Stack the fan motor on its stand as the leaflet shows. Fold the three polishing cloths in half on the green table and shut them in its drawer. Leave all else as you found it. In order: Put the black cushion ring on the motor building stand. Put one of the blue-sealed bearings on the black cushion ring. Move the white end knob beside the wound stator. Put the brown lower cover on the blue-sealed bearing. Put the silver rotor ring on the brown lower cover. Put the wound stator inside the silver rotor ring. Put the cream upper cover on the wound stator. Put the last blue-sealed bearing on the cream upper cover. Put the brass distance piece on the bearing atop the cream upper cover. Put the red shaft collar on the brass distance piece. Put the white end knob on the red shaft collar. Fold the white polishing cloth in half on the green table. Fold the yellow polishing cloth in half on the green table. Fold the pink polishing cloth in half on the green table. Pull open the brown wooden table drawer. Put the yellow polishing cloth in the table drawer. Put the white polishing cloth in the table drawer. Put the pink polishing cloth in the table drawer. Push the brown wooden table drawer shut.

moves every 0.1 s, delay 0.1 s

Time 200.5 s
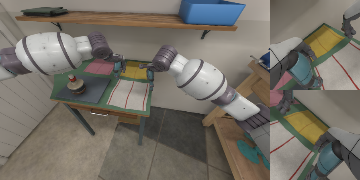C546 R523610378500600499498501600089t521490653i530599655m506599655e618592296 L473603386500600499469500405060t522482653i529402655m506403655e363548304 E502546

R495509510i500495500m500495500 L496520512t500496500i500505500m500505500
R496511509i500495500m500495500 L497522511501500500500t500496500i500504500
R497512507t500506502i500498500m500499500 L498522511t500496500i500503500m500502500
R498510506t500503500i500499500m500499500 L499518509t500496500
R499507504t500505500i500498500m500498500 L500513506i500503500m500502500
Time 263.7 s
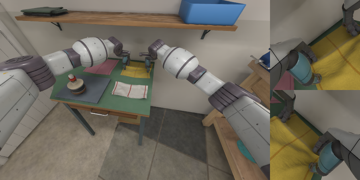C546 R525622434500600500498500600038t522531652i530588654m506590654e595581315 L478623443500600500471500404042t522472653i530411654m506407654e402558326 E502546

Rt500503500i500498500m500498500 Li500502500
Rt500503500i500498500m500498500 Lt500497500i500502500m500502500
Rt500503500i500498500m500498500 Lt500497500i500503500m500502500
Rm500498500 Lm500502500
Rt499500500m500498500 Lt500498500i500503500m500503500
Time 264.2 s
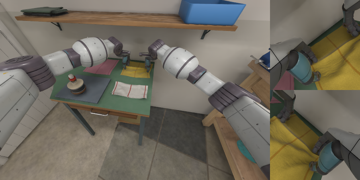C546 R525622434500600500498500600032t522534652i530585654m506588654e595581315 L478623443500600500471500404033t522466652i530414654m506411654e402558326 E502546

Rt499499500 Lt500499500i500502500
Lt500501500i500501500
Rt500498500
Ri500501501
Rt500498501 L500501500t500502501i500499500
Ri500501500m500500501 Lt500503501m500499500
Rt500503500i500498500m500499500 Lt500499500i500502500m500501500
R500501501t500506499i500496499m500497499 Lt500495499i500504500m500502500
Rt500505499
Rt500505499 L500501501i500503499m500502499
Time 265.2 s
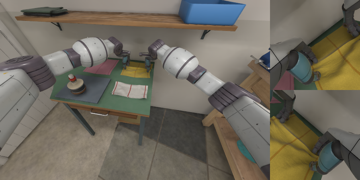C546 R525622434500600500498500600029t522535653i530583654m506586654e594581315 L478624443500600500471500404029t522465652i530417654m506414654e402558326 E502546

Ri500498500m500498500 Lt500497500i500503500m500502500
Li500503500
R500500501t500502500i500498500 Lt500498500
Rt500502500m500498500 Lt500497500i500503499m500502500
Ri500498500 Li500503499
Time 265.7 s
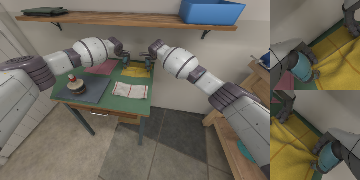C546 R525622434500600500498500600022t522539652i530581654m506583654e594581315 L478624444501600500471501404023t522461652i530419654m506416654e402558326 E502546

Rt500502500i500498500m500498500 Lm500502500
Ri500498500 L500500501t500498500i500503500m500502500
Rt500502500i500498500m500498500 Lm500502500
R501501501t500502500i500498500 Lt500498500i500503500m500502500
Ri500498500m500498500 Lt500498500m500502500
Rt500502500i500497500 Lt500497499i500503499
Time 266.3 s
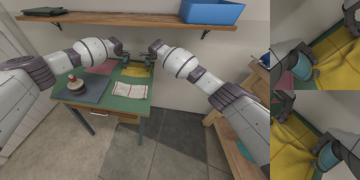C546 R525622434499600500498500600018t522542652i530579654m506580654e594581315 L478623444501600500471500404017t522458652i530423654m506419654e402558326 E502546

Rm500498500 Li500503499m500502499
R500500501t500502499i500497499 L500501501m500502500
Rt500502499i500497499m500498500
hold
hold
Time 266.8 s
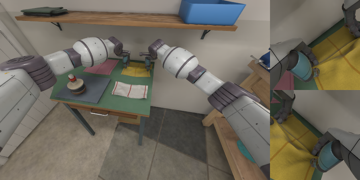C546 R525622434499600500498500600012t523544652i530575654m506578654e594581315 L478624444501600500471500404011t523455651i530425653m506422654e402558326 E502546

hold
R500500501
L500501501i500501500
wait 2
Rt499501500 Lt499499500i500501500
hold
Li500501500
R500501501 Lm500501500
Ri500499500m500499500 Li500502500
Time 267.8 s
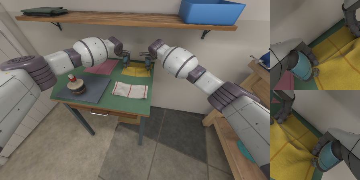C546 R525622435500600500498500600009t522546651i530574653m506577654e594581315 L478624444500600500471500404009t522454651i530426653m506423654e403558326 E502546

hold
R500500500t500495502i500503501m500501501 Lt500499500
Rt500498502i500500501m500497501
Rt500500502i500499501 Lm500501500
Rt500503501i500497501m500495500 Lt500499500
Rt500504500i500496500m500494500 Li500502500
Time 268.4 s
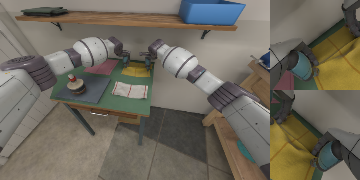C546 R525622435500600500498500600011t522543653i530574654m506575655e594581316 L478624444500600500471501404007t522453651i530427654m506424654e403558327 E502546

Rt500506500i500495500m500495500 Lt501493498i500506498m500503499
Rt500506500i500494500m500495500 Lt502485495i499511496m500505498
Rt500506500i500494500m500494500 Lt502484494i499511496m500506498
Rt500504499i500493499m500494499
Ri500494499m500493499 Li500511496m500503499
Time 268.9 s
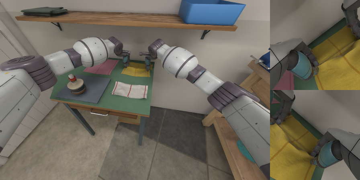C546 R525622435499600500498500600001t521547655i530569656m506568656e594581316 L479624444500600500471500404000t522449650i529430653m506429652e403558327 E502546

Rt500510497i500494498m500497498 Lt502486495m500503499
Rt501519494i499489496m500495497
Rt502528490i499484493m500493495 Lt501485494m500503499
Rt503531489i499482492m501490495 L500501501i500512496
R500501500
Rm501490495 L500500501
R500500501 L500500500
R500499501 L500499500
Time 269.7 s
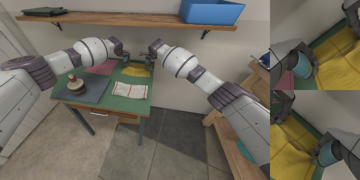C546 R525622435499600500498500600000t521548655i531567656m506567656e594581316 L478623445500600500471500404000t522448650i531431653m506431652e403558327 E502546

Lt502485495
R500499500 L500499500
R500498500 L500498500i499513495m500502499
R500496500501500500500 L500496500501500500500t502485494m500503499
R500495500502500500500 L500495500
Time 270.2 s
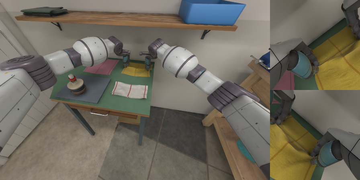C546 R525621435500600500498500600000t521548655i531567655m505567656e593581316 L478623444500600500471500404000t522447651i531430654m506431652e403558326 E502546

R500495499502500500500 L500494500502500500500
R500494499502500500500 L500493499502500499500
R501494499502500500500 L500492499502500499500
R501495500502500500500 L500494500
L501497500501500500500
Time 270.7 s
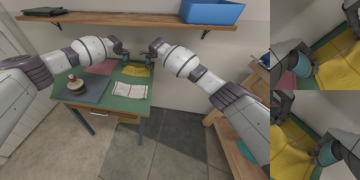C546 R525618435500600503498496600000t521548655i531567655m505567656e595581315 L478620444501600503471504404000t522447651i531430654m506432652e400557326 E502546

hold
hold
hold
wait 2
R500497499501500500500 L500498500501500500500e497496499
R500494499503500500500 L499495499503500499500e493495498
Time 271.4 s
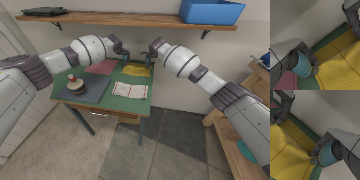C546 R525618435500600504498496600000t521548655i531567655m505567656e596581315 L479619444501600504471505404000t522447651i531430654m506432652e400557326 E502546

R500491498505500500500 L499491498505500498500
R499489497506500500500 L499489497506500498500
R499488497506500500500e510498496 L499489497506500498500
R500488498506500500500 L499488498506500498500
R500488497506500500500 L499488497506500498500
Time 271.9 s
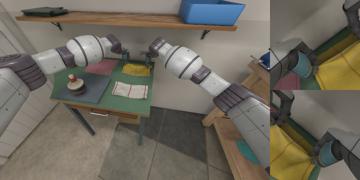C546 R525613434500599513498487599000t520548655i531567655m505567656e599581313 L478614444504599513471514405000t522447651i531430654m506432652e395555324 E502546

R499488496506500500500 L500488497506500498500
R500487496506500500500 L499488496505500498500
R500488496505500500500 L499488495505500499500
R499489495505500501500 L499488495504500499500
R499489495505500501500 L499489495504500499500
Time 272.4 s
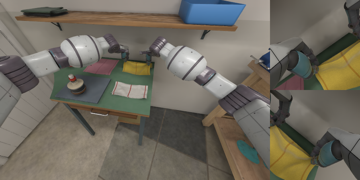C546 R525606433500597524498476597000t520548655i531567655m505567656e603581311 L478607442507597523472524407000t522447651i531430654m506432652e388556320 E502546

R499489495505500500500 L499489495505500498500e490498495
R499488495504500500500 L499489495505500498500
R499489495504500500500 L498488495504500499500
R499489495504500500500 L499489494504501499500
R499489495504500500500e507497498 L499489495503500499500
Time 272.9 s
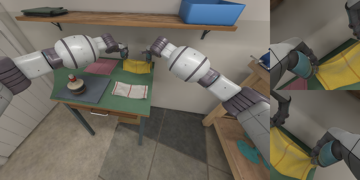C546 R524600431499595532499468595000t520548655i531566655m505566656e607582309 L478601440509595531473533409000t522447651i531430654m506432652e383555318 E502546

R499488494503500500500 L499489495503500499500
R499488494503500500500 L499488495503500499500
R499489495 L499489494502500499500
R500492496502500500500 L499492495501500499500
R500494497 L499494497501500500500
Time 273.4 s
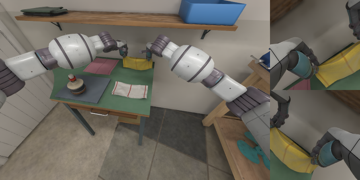C546 R524594428499593538499462593000t520548655i531566655m505566656e609581308 L477595437511592536473538411000t522447651i531430654m506432652e379555315 E502546

R500498498 L499497499501500500500
hold
hold
hold
hold
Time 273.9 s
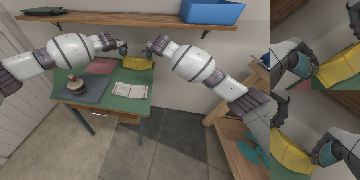C546 R524592427499592539499461592000t520548655i531566655m505566656e610580307 L477593436511592538473539412000t522447651i531430654m506432652e378555314 E502546

hold
hold
hold
hold
hold
